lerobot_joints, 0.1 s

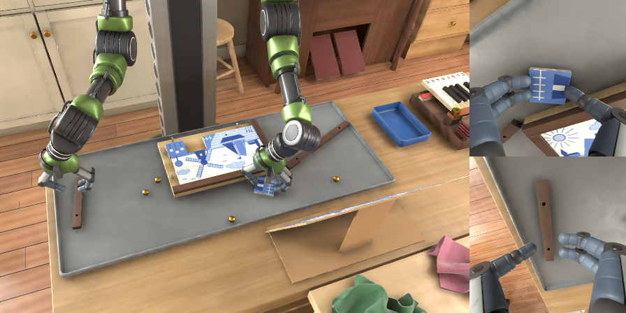R joints 24 15 83 -36 -87 -107, 508 -477 830, 0 3 -100, 15 99 4, 30, tips 0 -24 129, 12 23 130, -12 23 131. L joints -11 40 32 37 -89 63, 623 46 774, 1 1 -100, -53 -85 -1, 47, tips 0 33 130, 12 -31 131, -12 -31 131. Torso joints 657. Base. Camera 1275 -333 1704, -63 26 -73, 35 94 4
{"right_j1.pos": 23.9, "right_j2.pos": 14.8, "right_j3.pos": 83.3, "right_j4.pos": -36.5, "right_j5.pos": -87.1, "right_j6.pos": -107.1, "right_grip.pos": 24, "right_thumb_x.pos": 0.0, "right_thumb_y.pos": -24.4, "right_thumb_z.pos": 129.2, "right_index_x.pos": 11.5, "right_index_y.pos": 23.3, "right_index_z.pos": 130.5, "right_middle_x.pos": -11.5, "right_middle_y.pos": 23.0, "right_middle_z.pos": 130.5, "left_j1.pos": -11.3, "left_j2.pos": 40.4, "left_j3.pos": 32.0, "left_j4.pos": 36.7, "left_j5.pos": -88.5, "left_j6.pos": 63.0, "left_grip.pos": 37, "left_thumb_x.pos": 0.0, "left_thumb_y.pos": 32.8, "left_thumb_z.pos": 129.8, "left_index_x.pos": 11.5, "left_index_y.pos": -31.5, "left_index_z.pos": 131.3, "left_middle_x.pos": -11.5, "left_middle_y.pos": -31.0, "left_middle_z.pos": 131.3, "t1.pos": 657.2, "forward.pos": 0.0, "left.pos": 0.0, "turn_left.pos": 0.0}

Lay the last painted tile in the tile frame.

{"right_j1.pos": 23.9, "right_j2.pos": 14.9, "right_j3.pos": 83.2, "right_j4.pos": -36.5, "right_j5.pos": -87.1, "right_j6.pos": -107.1, "right_grip.pos": 24, "right_thumb_x.pos": 0.0, "right_thumb_y.pos": -24.0, "right_thumb_z.pos": 129.3, "right_index_x.pos": 11.5, "right_index_y.pos": 23.4, "right_index_z.pos": 130.5, "right_middle_x.pos": -11.5, "right_middle_y.pos": 22.9, "right_middle_z.pos": 130.5, "left_j1.pos": -11.3, "left_j2.pos": 40.8, "left_j3.pos": 31.0, "left_j4.pos": 36.6, "left_j5.pos": -87.9, "left_j6.pos": 62.7, "left_grip.pos": 24, "left_thumb_x.pos": 0.0, "left_thumb_y.pos": 27.3, "left_thumb_z.pos": 127.9, "left_index_x.pos": 11.5, "left_index_y.pos": -28.7, "left_index_z.pos": 130.7, "left_middle_x.pos": -11.5, "left_middle_y.pos": -26.9, "left_middle_z.pos": 129.7, "t1.pos": 657.0, "forward.pos": -0.1, "left.pos": 0.1, "turn_left.pos": 0.0}
